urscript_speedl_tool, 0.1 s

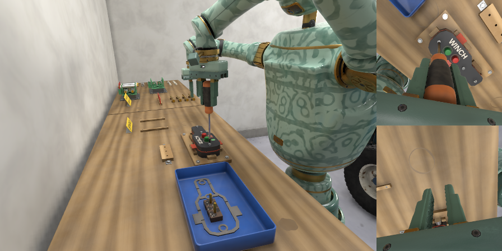R 22 227 1005, 1 100 0, 98 -1 21, 18. L 55 172 655, 1 100 0, -73 1 68, 29. Base. Camera 375, -2 35 93, 100 5 0

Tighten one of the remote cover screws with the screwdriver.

speedl(in_tool([0.000, 0.000, 0.000, 0.00, 0.00, 0.00]), a=5) # right
rq_move(213) # right
speedl(in_tool([0.005, -0.002, 0.015, -0.02, 0.03, -0.24]), a=5) # left
rq_move(255) # left
set_base([0.000, 0.000, 0.00])
